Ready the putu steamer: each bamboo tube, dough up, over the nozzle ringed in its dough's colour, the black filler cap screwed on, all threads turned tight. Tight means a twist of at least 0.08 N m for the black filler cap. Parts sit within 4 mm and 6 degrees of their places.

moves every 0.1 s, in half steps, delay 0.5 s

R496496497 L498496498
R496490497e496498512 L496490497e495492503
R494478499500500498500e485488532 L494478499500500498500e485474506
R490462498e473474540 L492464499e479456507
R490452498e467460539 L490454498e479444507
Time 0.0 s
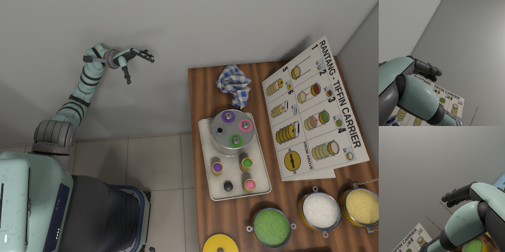C568 R481645228559490580580495440081t513490603i518589604m503590605e437724197 L453656361556500417425543450081t513510603i518411604m503411605e367724371

R494444499e470452538 L492446499e482438511
R496446497e473450532 L496446497500500500500e486438512
R498452498500500500500e472454524 L500450498e488442510
R501458496e471458516 L500456498e491450507
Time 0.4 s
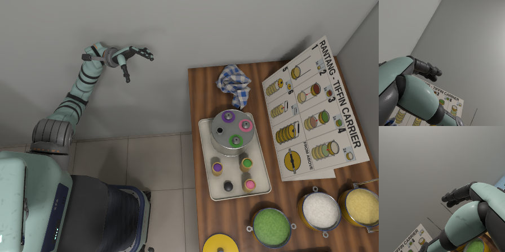C568 R481639228559489580580494440081t513490603i518589604m503590605e435721203 L452650361555500417425544450081t513510603i518411604m503411605e364719373

R501460496e471460514 L500460498e493454503
R498458498e473458514 L498456498e493452505
R498458498e475458514 L498458498e491450505
R498462498e475458514 L498460498e491452505
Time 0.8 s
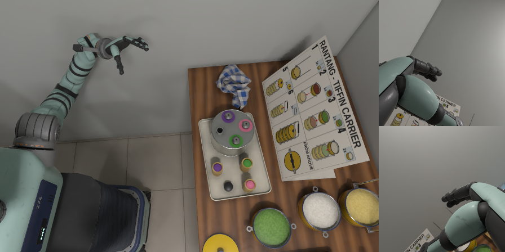C568 R480627228559489580580494440081t513490603i518589604m503590605e429709210 L451639361555499417425544450081t513510603i518411604m503411605e361705375

R500462498e477458515 L500460498e493452505
R502462498e479456517 L500460498e493452505
R501466496e477458519 L501464496e493456503
R501476496502500502500e471466518 L500474498500500502500e494464499
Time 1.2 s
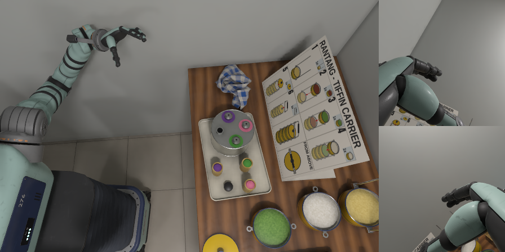C568 R480619228559489580580494440081t513490603i518589604m503590605e423699213 L452630361555499417425544450081t513510603i518411604m503411605e359694376

Re477480519 L500488498e494478497
R500498498
hold
hold
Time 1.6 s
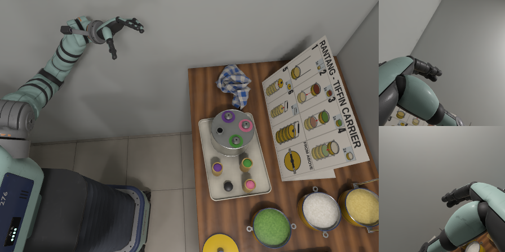C568 R481612228559489580580494440081t513490603i518589604m503590605e418690217 L452623361555499417425544450081t513510603i518411604m503411605e357684377

L498494498
hold
Re504502488
Re508506465
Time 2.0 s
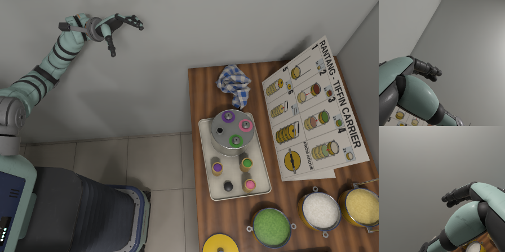C568 R482611228559489580580495440081t513490603i518589604m503590605e415688219 L452622361555500417425543450081t513510603i518411604m503411605e357681376

Re510508453
hold
hold
hold
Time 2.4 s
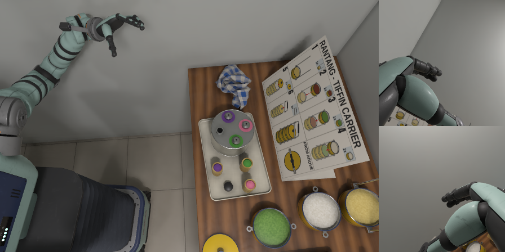C568 R481611228559489580580495440081t513490603i518589604m503590605e415688218 L453622361555500417425543450081t513510603i518411604m503411605e357681376

hold
B506498506
B519493518
B532488531
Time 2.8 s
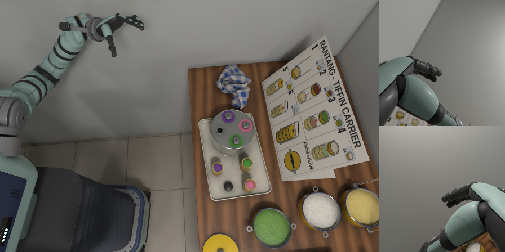C568 R482611227559489580580496440081t513490603i518589604m503590605e417689212 L453622360555500417425543450081t513510603i518411604m503411605e357681376

B540485539
B542485540
B535487533
B521492520
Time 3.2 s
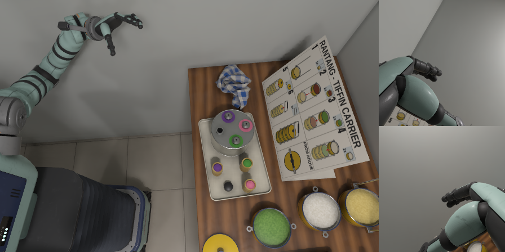C568 R486610231556489582582495443081t513490603i518589604m503590605e421689212 L452622363558499419427544447081t513510603i518411604m503411605e357681375

hold
R473486504499500497500 L476492503501500498500
hold
hold
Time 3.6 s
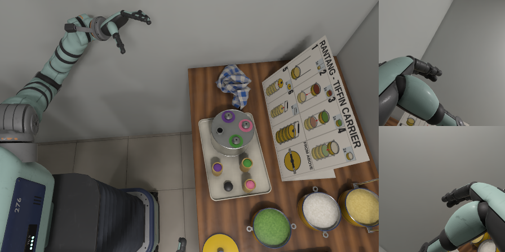C568 R507612237548489587588496452081t513490603i518589604m503590605e443689213 L460623364566501425432543440081t513510603i518411604m503411605e361681368

hold
hold
L496496499
hold
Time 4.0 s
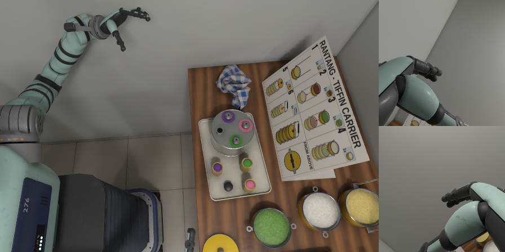C568 R504610239546489588588494453081t513490603i518589604m503590605e445689214 L456622366567500426434544439081t513510603i518411604m503411605e360681367

hold
hold
L507502490503500503500t500495501i500505501m500505500
L516510482506500506500t500490501i500510501m500511500
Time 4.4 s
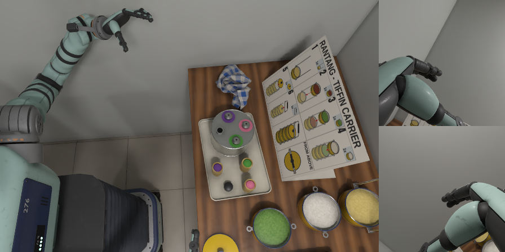C568 R507611239546490588588495453081t513490603i518589604m503590605e445689214 L459622366567500426433543440081t513510603i518411604m503411605e361681367

L530520472512502510500t500489501i500512501m500512500
L542530461516502516500i500506500m500502500
L554540450521502521500t500490501i500505501m500502500
L560546444524502524500t500499500i500501500m500502500
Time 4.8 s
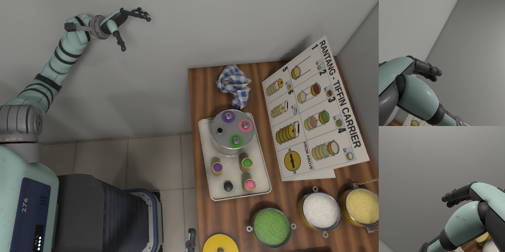C568 R506611239546490588588495453081t513490603i518589604m503590605e445689214 L459623365567502426433543440081t513509604i518412605m503412605e361681368

L563548440524502524500t500498500i500503500m500505500
L565548441524502524500i500501499m500505500e547440536
L566548439526502525500t500495500i500502500m500502500e564446531
L566548439526502525500t501480498i500511499m500507499e576450524
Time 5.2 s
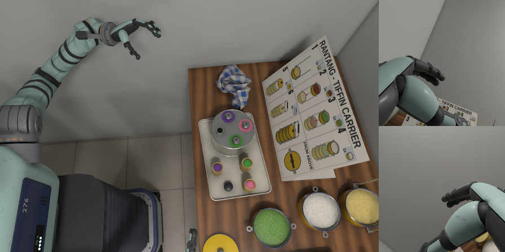C568 R507611239546490588588495453081t513490603i518589604m503590605e445689214 L468630358565518426427542446063t513497605i518424606m503420605e362674372

L565548441526502525500t500500499i500501500m500501500e585456517
L565548441526502525500i500497500e596462508
L565546441526502525500t499510500e604476497
L564546443526500525500
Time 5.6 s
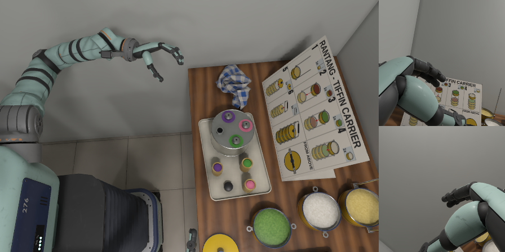C568 R507611239547490588588495453081t513490603i518589604m503590605e445689214 L483643345558542430418536455056t513495605i518426605m503425605e372662380

L565548441524500524500
L568548440526502523500t500501500
L568548440526504523500
L566548437526502525500
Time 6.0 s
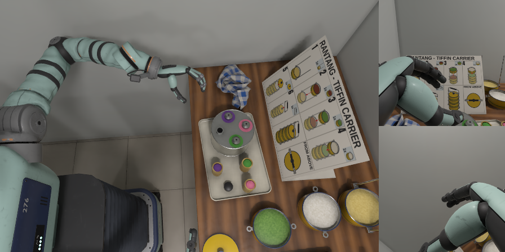C568 R507611239547490588588495453081t513490603i518589604m503590605e445689214 L498656333546565439411527463053t513493604i518427606m503427605e393654382

L565548435526502525500
L564546437524502522500
L558542443523502520500
L549536451520502517500
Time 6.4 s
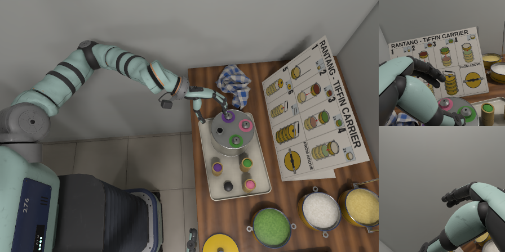C568 R507611239547490588588495453081t513490603i518589604m503590605e445689214 L513668321531582452407517468056t512495604i518426606m503427605e417656374

L535526463515502513500
L520514477510500507500
hold
L499498496
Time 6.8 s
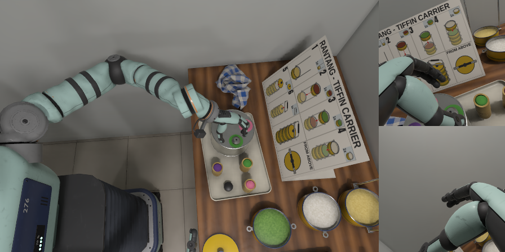C568 R507611239547490588588495453081t513490603i518589604m503590605e445689214 L527680309514593467404505472056t513495604i518426606m503427605e438657359

hold
hold
hold
hold
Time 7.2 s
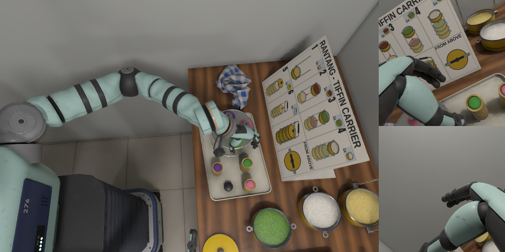C568 R507611238546490588588495453081t513490603i518589604m503590605e445689214 L532684304507596474404500472056t513495604i518426606m503427605e445656350

L499494497
L497492497
hold
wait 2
L503508499t500498500
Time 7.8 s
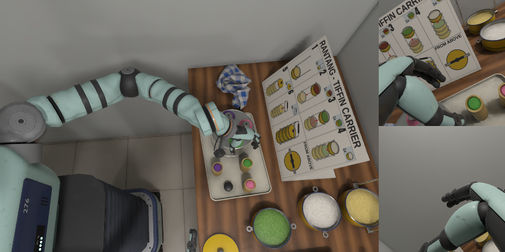C568 R507611239546490588588495453081t513490603i518589604m503590605e445689214 L533684303508596474404500472056t513495604i518426606m503427605e446656350

L508524496t500493500i500503500m500502500
L514546494498500499500t500498500i500501500
L519564492t500497500i500501500
L516570488t500502500i500501500
L513568485
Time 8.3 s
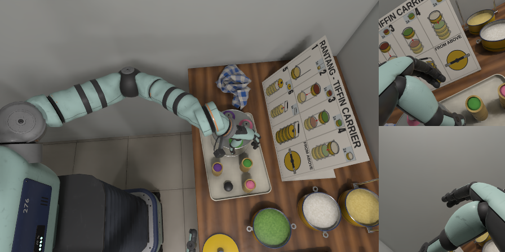C568 R507611239546490588588495453081t513490603i518589604m503590605e445689214 L533684303508596474404500472056t513495604i518426606m503427605e446657350

L509560486
L502550488t500497500i500502500m500503500
L499540489t500491500i500507500m500508500
L499530491t500488500i500511500m500512500
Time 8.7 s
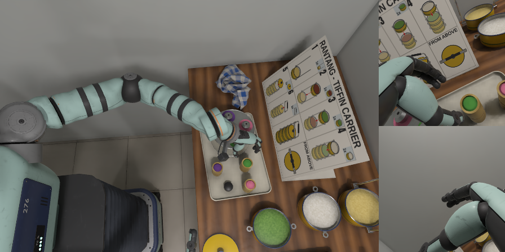C568 R507611239546490588588495453081t513490603i518589604m503590605e445689214 L536696302507596473404500473050t513491604i518428606m503428605e446663345

L499518496t500489500i500512500m500511500
L499510497t500498500i500502500m500501500
Lt501494499i500502499m500500499
Lt501489498i500505499m500501499
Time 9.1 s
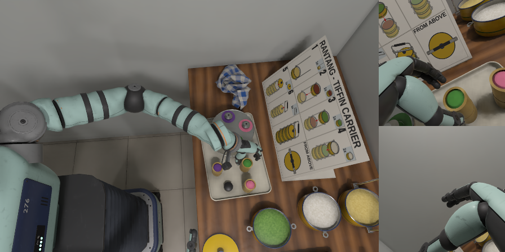C568 R507611239546490588588495453081t513490603i518589604m503590605e445689214 L538711299508596473404500473045t513489604i518431606m504432605e446668340

Lt501490498i500506499
Lt501489498i500508498m500505499
hold
L498488499
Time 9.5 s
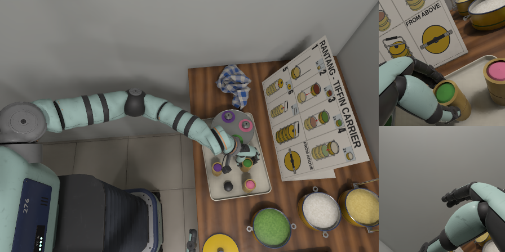C568 R507611239546490588588495453081t513490603i518589604m503590605e445689214 L539714299508596473404500472033t512484605i518437606m503438606e446669339

L499474497
L499452497
L496434499
L496420501
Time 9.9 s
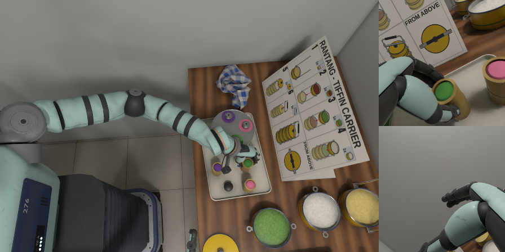C568 R507611239546490588588495453081t513490603i518589604m503590605e445689214 L539714299508596473404500472031t513482604i518438605m503439605e446669339

L495412503500498500500
L491414510500492500500
L484420522500486500500
L476436543499476502500e492468531
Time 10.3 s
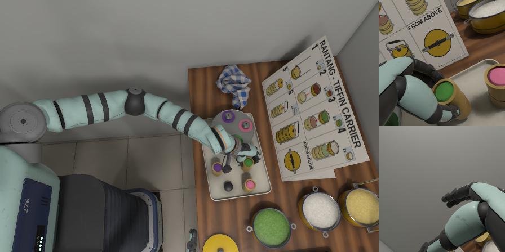C568 R507611239546490588588495453081t513490603i518589604m503590605e445689214 L539705299508596473404500472031t513482604i518438605m503439605e447666341

L468452555499468502500
L465472556500468500500
L469490551500472500500
L478502535500480500500
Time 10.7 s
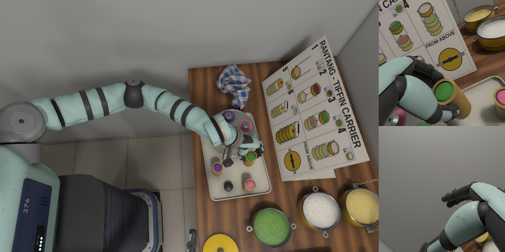C568 R507611238546490588588495453081t513490603i518589604m503590605e445689214 L537687301510596474406501467031t513482604i518438605m503439605e448659345

L488506519500488500500
L493504508501494503500
hold
hold
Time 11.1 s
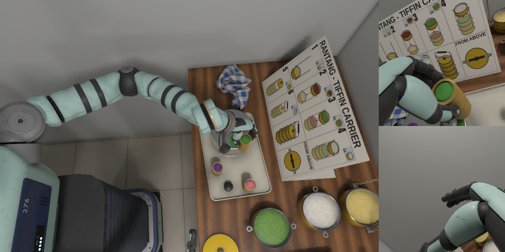C568 R507611239546490588588495453081t513490603i518589604m503590605e445689214 L531681312515596476414501448031t513482604i518438605m503439605e443656353

L497500497
L497506497502500501500
L495514496501500503500
L495518496501500503500
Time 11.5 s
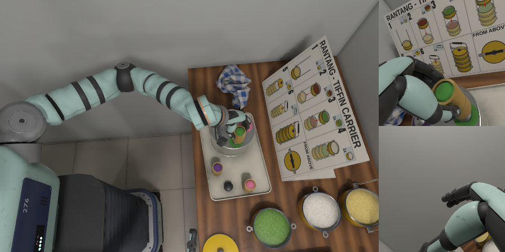C568 R507611239546490588588495453081t513490603i518589604m503590605e445689214 L529682317517596477419500441031t513482604i518438605m503439605e442656355

L497516497
L499514497t500492498i499505499m500502499
L498510499t500497500i500502500m500501500
L498506499t500501500i500499500m500499500
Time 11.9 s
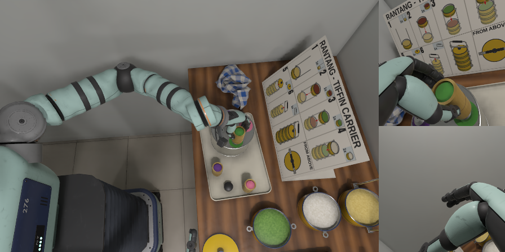C568 R507611239546490588588495453081t513490603i518589604m503590605e445689214 L529684316515596478419499441031t513482604i518438605m503439605e442657354

Lt500501500i500499500m500499500
Lt500501500i500498500m500498500
Lt500502500i500498500m500497500
Lt500506500i500494500m500494500
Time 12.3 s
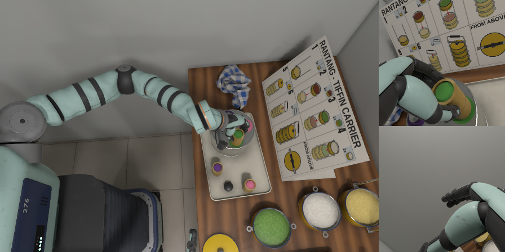C568 R507611239546490588588495453081t513490603i518589604m503590605e445689214 L529688316515596478419499441031t513483604i518438605m503439605e442659354

Lt500508500i500493500m500493500
Lt500506500i500496500
hold
Li500499500m500498500
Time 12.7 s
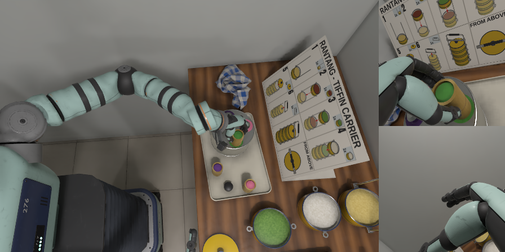C568 R507611239546490588588495453081t513490603i518589604m503590605e445689214 L529689316515596478419499441035t513484605i518436605m503437605e442659354

L496486499t500503500i500497500m500496500
L496472499
L490454493497496495500
L481442488492490491500
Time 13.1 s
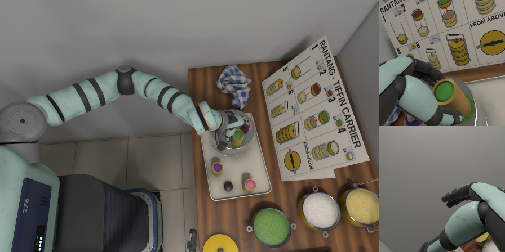C568 R507611239546490588588495453081t513490603i518589604m503590605e445689214 L529689316515596478419499441049t512492605i518430605m503430605e442659354

L463452478486482485500
L446474464481476479500
L432508455478470476500
L427538452475468473500
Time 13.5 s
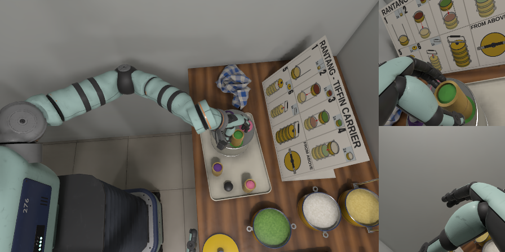C568 R507611239546490588588495453081t513490603i518589604m503590605e445689214 L528684316517596477420500440055t512494605i518427605m503427605e442657355

L431558453476470476500
L442570458479476479500e459596472
L459574470486484485500e453600462
L476572482494490492500e453584462
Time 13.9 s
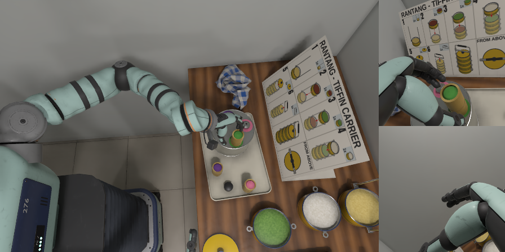C568 R507611239546490588588495453081t513490603i518589604m503590605e445689214 L520677310533590471430503429055t512494605i518427605m503426605e437661358

L490554493e464556469
L495534496498498499500e475536479
L496516499e488518490
L498504499
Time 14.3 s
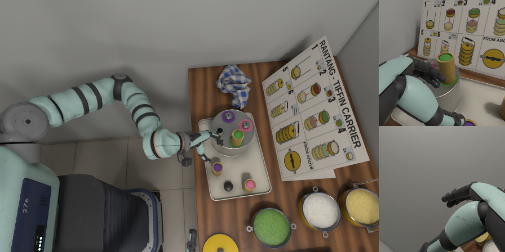C568 R507611239546490588588495453081t513490603i518589604m503590605e445689214 L507693300555576466447500415055t512494605i518427605m503426605e428680353

hold
hold
L501500496t500499500i500501500m500502500e500504494
L506508494t500496500i499504500e499510485
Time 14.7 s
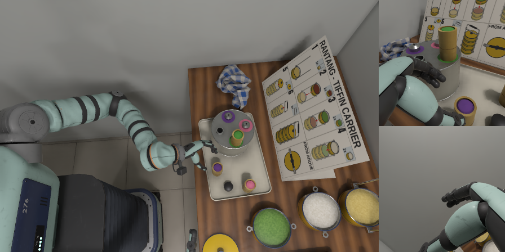C568 R507611239546490588588495453081t513490603i518589604m503590605e445689214 L505702299557575466449500414055t512494605i518427605m503426605e422689348

L514520490t500499500i500501500e498516479
L517528487502502501500
L517530487i500499500
L518530489t500498500i500503500m500503500
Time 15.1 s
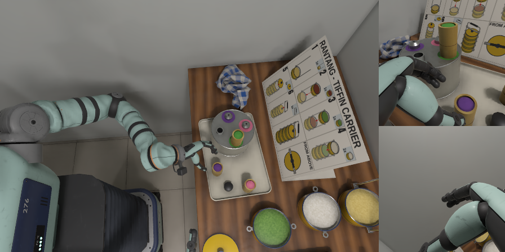C568 R507611239546490588588495453081t513490603i518589604m503590605e445689214 L506702299557575466449500414055t512494605i518427605m503427605e422690348

L513524492501500498500t500492500i500509500m500508500
L506518494t500489500i500512500m500512500
L504512495t500489500i500511500m500512500
L503506497t500498500i500501500m500501500
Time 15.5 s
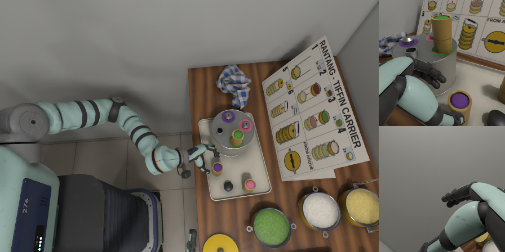C568 R507611239546490588588495453081t513490603i518589604m503590605e445689214 L509707297556575466448500415052t512493605i518428605m503428605e422692344

Lt501495499i500502500m500499500
Lt501490498i499505499m500500499
hold
Lt500489498i499509498m500505499
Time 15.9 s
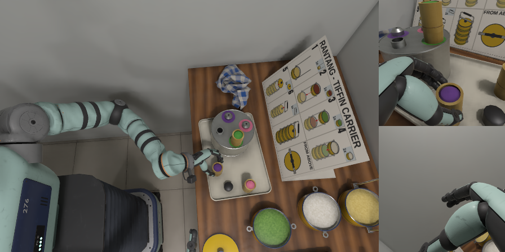C568 R507611239546490588588495453081t513490603i518589604m503590605e445689214 L512713295557575466448501415035t512485605i518438605m503438605e423693342

L498496499t500490498i500510498
L498486499
L496472499
L497450497t501489498i500508498m501503499e513490500
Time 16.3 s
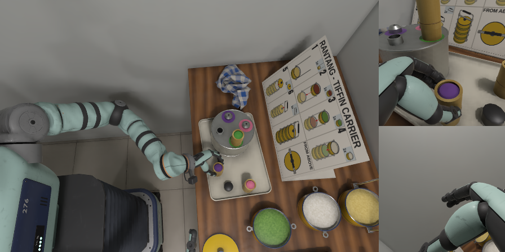C568 R507611239546490588588495453081t513490603i518589604m503590605e445689214 L513714295557575466448501415032t513483604i518438605m503438605e423693342

L500430500e520486498
L500414506500498500500e523486495
L502404513e527484494
L504402520500498500500e529480495
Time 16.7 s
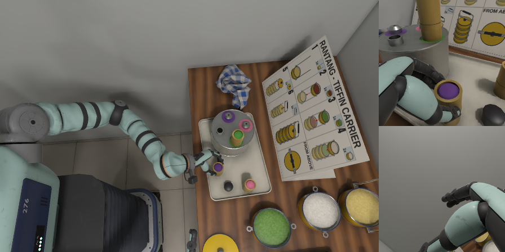C568 R507611239546490588588495453081t513490603i518589604m503590605e445689214 L512712295557575466448501415032t512484604i518439605m503439605e424692342

L506402527500496500500e531476495
L508404534e532472498
L510410541502496501500e528470503
L512430554502494501500e518468516
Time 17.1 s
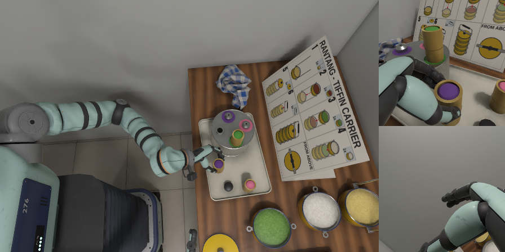C568 R507611239546490588588495453081t513490603i518589604m503590605e445689214 L513694297557575466449500414032t512484604i518439605m504439605e428689341

L515454566
L519482579501496498500
L522506589501496498500
L521524591501496498500
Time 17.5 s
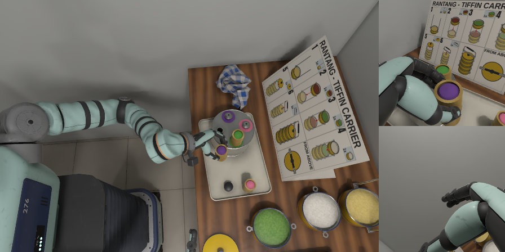C568 R507611239546490588588495453081t513490603i518589604m503590605e445689214 L515676304557575467450500413032t512484604i518439605m504439605e435684341

L519534586501496498500e466490546
L514538567500496500500e470494535
L510540547
L504532527
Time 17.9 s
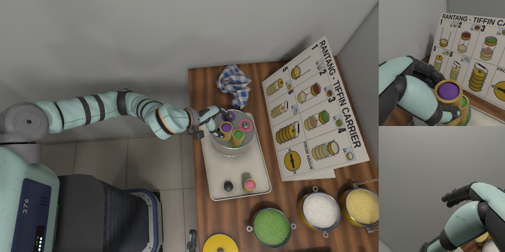C568 R507611238546490588588495453081t513490603i518589604m503590605e445689214 L519669320558575470453501412032t512484604i518439605m504439605e432678350

L499522510
L498510499
L499500497
hold
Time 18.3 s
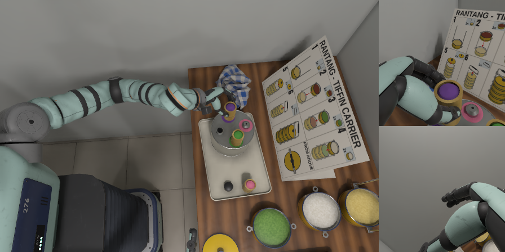C568 R507611239546490588588495453081t513490603i518589604m503590605e445689214 L523677337559575471455500410032t512484604i518439605m504439605e425678358

hold
L497502497
L497508497t502488498
L498512499499500502500
